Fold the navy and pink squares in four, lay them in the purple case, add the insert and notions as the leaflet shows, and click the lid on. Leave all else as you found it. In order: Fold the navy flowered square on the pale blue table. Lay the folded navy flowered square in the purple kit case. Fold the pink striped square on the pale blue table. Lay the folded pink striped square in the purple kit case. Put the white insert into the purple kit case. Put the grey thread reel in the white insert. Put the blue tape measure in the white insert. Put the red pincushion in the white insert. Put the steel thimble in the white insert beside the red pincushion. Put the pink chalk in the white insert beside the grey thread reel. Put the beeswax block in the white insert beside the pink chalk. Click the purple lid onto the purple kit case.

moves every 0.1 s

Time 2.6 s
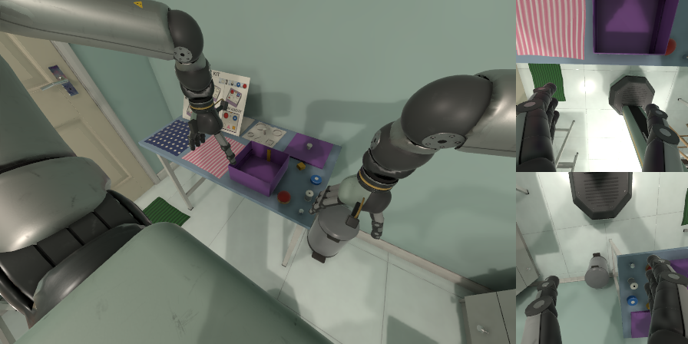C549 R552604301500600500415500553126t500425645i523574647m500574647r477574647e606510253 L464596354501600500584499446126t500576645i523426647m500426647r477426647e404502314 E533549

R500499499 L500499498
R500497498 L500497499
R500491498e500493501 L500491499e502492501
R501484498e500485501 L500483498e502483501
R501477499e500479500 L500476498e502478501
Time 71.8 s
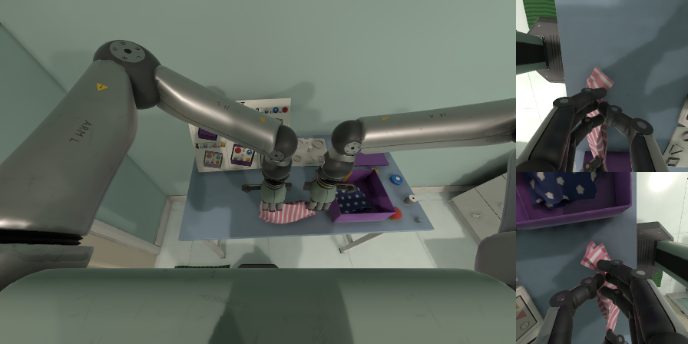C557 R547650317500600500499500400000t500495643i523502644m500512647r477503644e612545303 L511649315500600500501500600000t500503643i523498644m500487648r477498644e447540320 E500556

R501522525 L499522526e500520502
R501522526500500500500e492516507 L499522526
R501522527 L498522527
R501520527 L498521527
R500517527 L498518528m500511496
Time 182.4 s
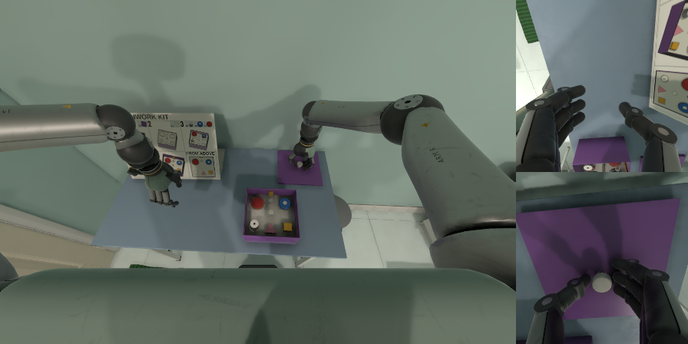C557 R547675377500600500600500496029t500476645i523522647m500522647r477522647e576562320 L424642321501600500521500598049t500534645i523467646m500467647r477467647e369539282 E500556

Rt500512500i500488500m500488500r500488500
Rt500503499i500498499m500499499r500498499
Rt500505498i500499499m500499499r500499499
Rt500510495i500498498m500495497r500498498
Rt500512495i500496498m500492497r500496498
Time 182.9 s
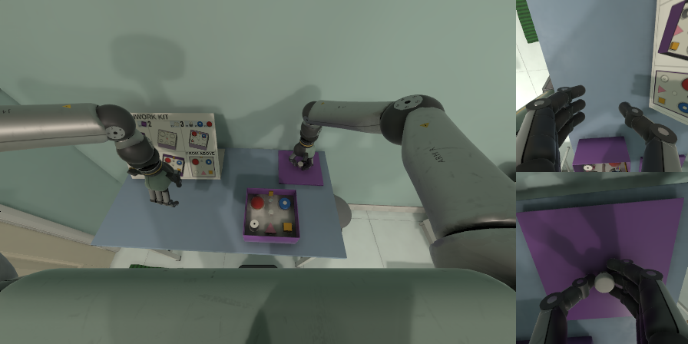C557 R547675377500600500600500496019t500483644i523515646m500519646r477515646e576562320 L424642321501600500521500598049t500534645i523467646m500467647r477467647e369539282 E500556

Rt500512495i500494498m500490497r500494498
Rt500510496m500489497
hold
Rm500488497
Rr500499500
Ri500499500
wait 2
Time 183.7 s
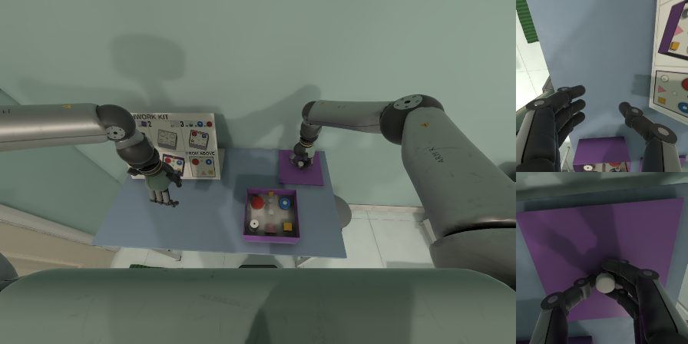C557 R547675377500600500600500495017t500485643i523509644m500520646r477509644e576562320 L424642321501600500521500598049t500534645i523467646m500467647r477467647e369539282 E500556

R497484492
R493469485
R490458482
R488454478
R486454475t500509497m500487496
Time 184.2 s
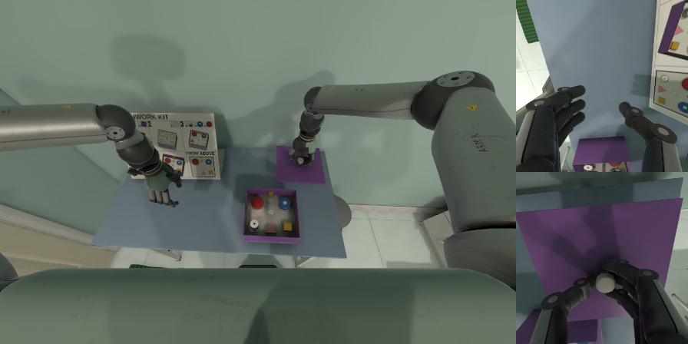C557 R543658370500600501600500496017t500485643i523509644m500520647r477509644e584550318 L424642321501600500521500598049t500534645i523467646m500467647r477467647e369539282 E500556

R484460471
R480470465
R476480459
R474490455499499500500
R474496454
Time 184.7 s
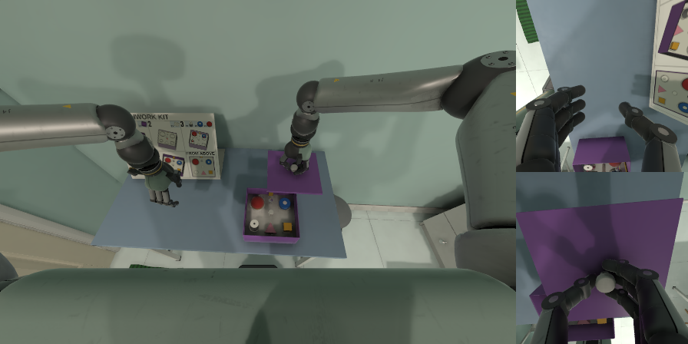C557 R532644350500600500600500496016t500485644i523509644m500519647r477509644e590541316 L424642321501600500521500598049t500534645i523467646m500467647r477467647e369539282 E500556

R475499457
R477500460
R478500461
R478499463
R479499463
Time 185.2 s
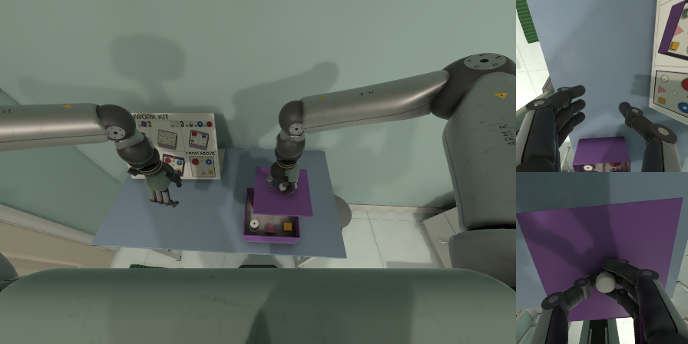C557 R518644326500600500600500496016t500486644i523509644m500519647r477509644e585543318 L424642321501600500521500598049t500534645i523467646m500467647r477467647e369539283 E500556

R479500463e482501506
R480500464i500499500m500486495r500499500
R482501468500499500500e476497505
R489506480e483495504
R497508492e491496502
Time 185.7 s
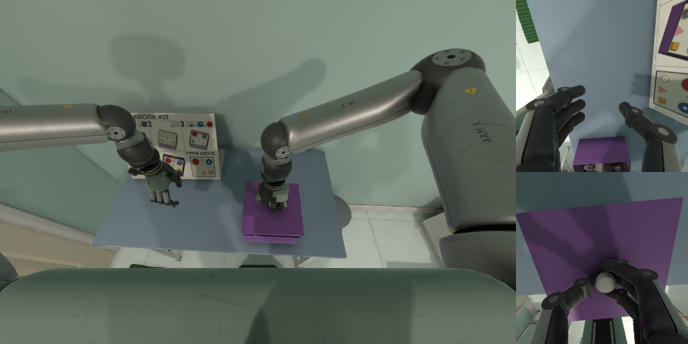C557 R509646312500600500600500497016t500486644i523508644m500519646r477508644e575543320 L424642321501600500521500598049t500534645i523467646m500467647r477467647e370539283 E500556

R501506498
hold
hold
hold
hold
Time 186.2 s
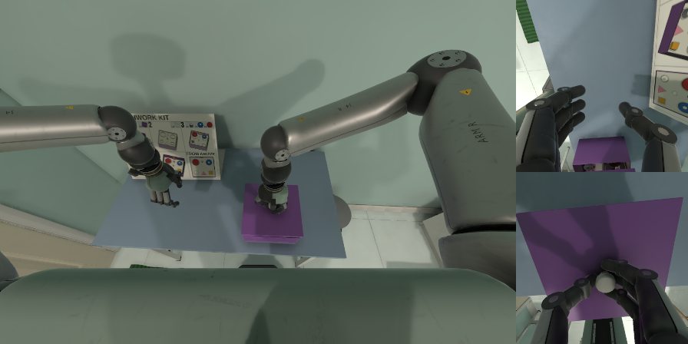C557 R509649311500600500600500497016t500486644i523508644m500519646r477508644e574543320 L424643321501600500521500598049t500534645i523467646m500467647r477467647e370539283 E500556

hold
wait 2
R501501499
R501504498501501499500
R500505497
R500504498500500499500
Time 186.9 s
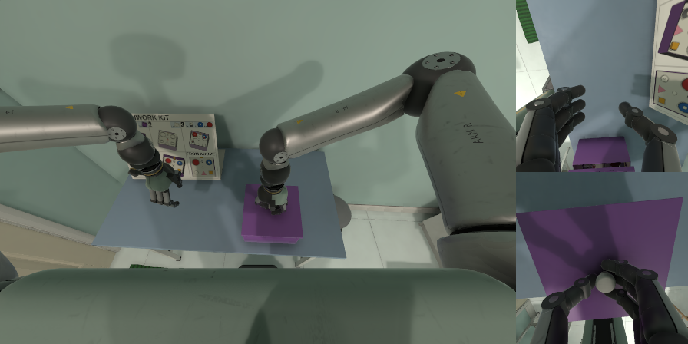C557 R509650311501600500600499496016t500486644i523508644m500519646r477508644e573544321 L424643321501600500521500598049t500534645i523467646m500467647r477467647e370539283 E500556

R501504499500500499500
R501504499t500509497m500485495
R501504499
R501504499
R501505499
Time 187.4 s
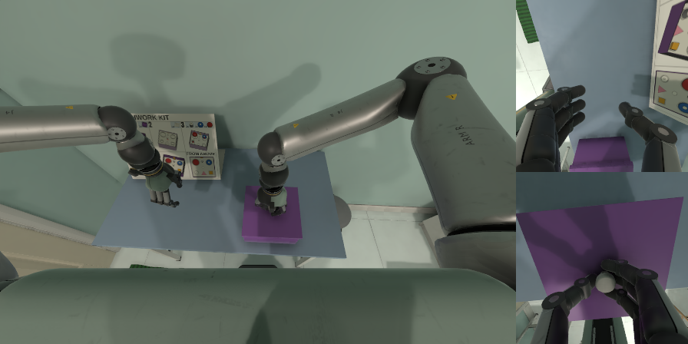C557 R509653311502600500600498496016t500486644i523508644m500519646r477508644e572546321 L424643321501600500521500598049t500534645i523467646m500467647r477467647e370539283 E500556

R501505498
R501505499
R501504499
hold
R501499499
hold
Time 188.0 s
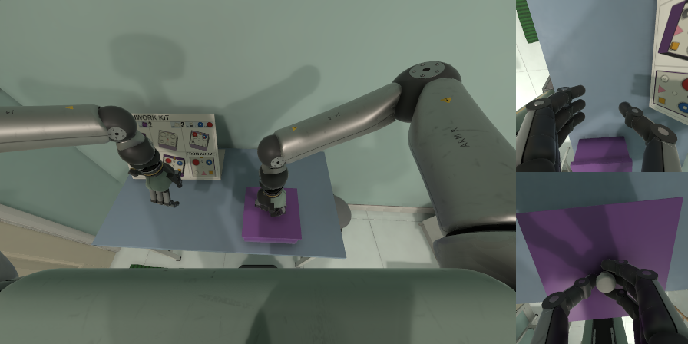C557 R509655311502600500600498496016t500486644i523508644m500520647r477508644e571548321 L424643322501600500521500598049t500534645i523467646m500467647r477467647e370539283 E500556

Ri500499500m500484494r500499500
Rm500485495
Rm500484494
hold
R501500499
R501502499
R501504499
R501506499t500508498m500485495
R501508499
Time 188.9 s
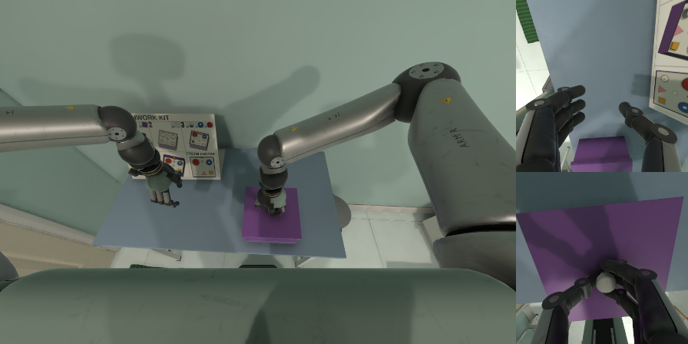C557 R509655311502600500600498496016t500486644i523507644m500520646r477508644e571548322 L424643322501600500521500598049t500534645i523467646m500467647r477467647e370539283 E500556

R502510499t500512495m500488497
R501499500500500500500
R502499499
hold
hold
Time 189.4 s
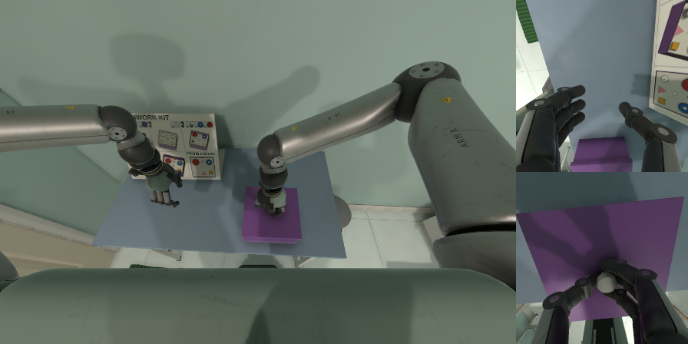C557 R509655311502600500600498496016t500487643i523507644m500520646r477508644e571548321 L424643322501600500521500598049t500534645i523467646m500467647r477467647e370539283 E500556

hold
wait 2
R502502499
R502504498500500500500
R502506498
R502508499
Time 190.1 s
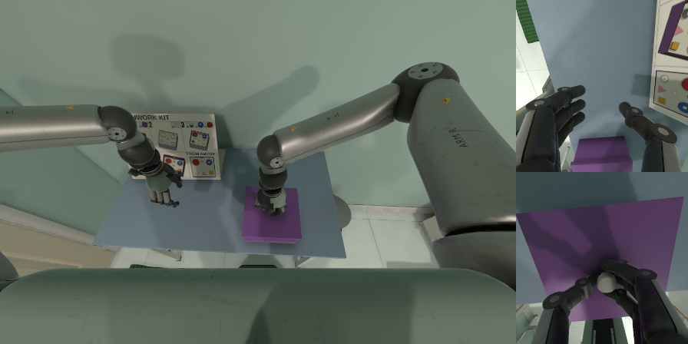C557 R509655311502600501600498496016t500487643i523507644m500521646r477508644e571548322 L424643322501600500521500598049t500534645i523467646m500467647r477467647e370539283 E500556

R502510499
R502512499
R503514498
R503515498
R502499499
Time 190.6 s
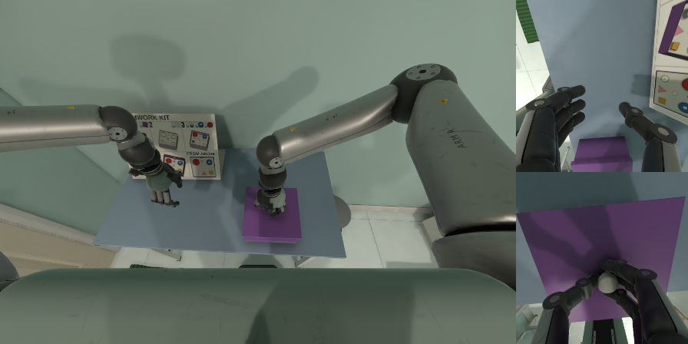C557 R509656312502600501600498496016t500488642i523507644m500522646r477508644e571549322 L424643322501600500521500598049t500534645i523467646m500467647r477467647e370539284 E500556

hold
R501500500
hold
hold
hold
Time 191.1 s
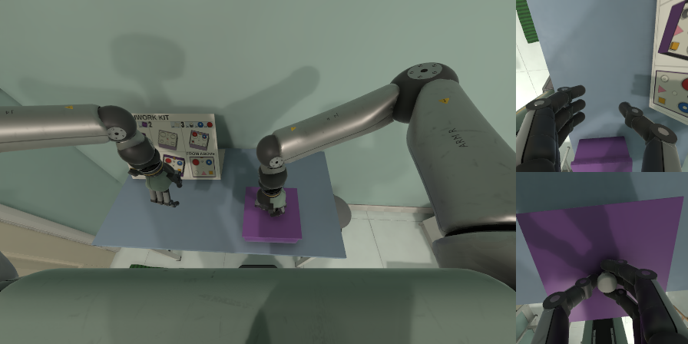C557 R509655311502600500600498496015t500488643i523507644m500521646r477507644e571548321 L424643322501600500521500598049t500534645i523467646m500467647r477467647e370539283 E500556

R502500498
R501499498
R501498499
R500496499
hold
R501499499
